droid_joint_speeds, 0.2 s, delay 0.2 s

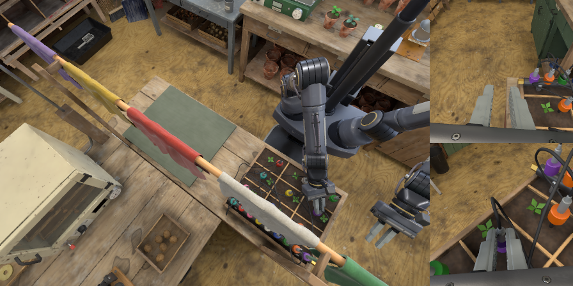R joints -40 44 -4 99 15 1 148, 508 170 135, 49 58 -65, 76 -65 0, 11. L joints 8 0 1 113 137 -8 18, 535 310 272, 85 2 -53, -2 -100 -6, 20. Torso joints 508. Base. Camera 780 -102 1018, -27 -26 -92, -59 80 -5

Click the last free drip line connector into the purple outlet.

[0.02, -0.04, 0.02, 0.02, 0.00, -0.02, -0.01, 1.00, 0.00, 0.00, 0.00, 0.01, -0.01, 0.01, 0.01, 0.82, 0.002, 0.000, 0.000, 0.00]
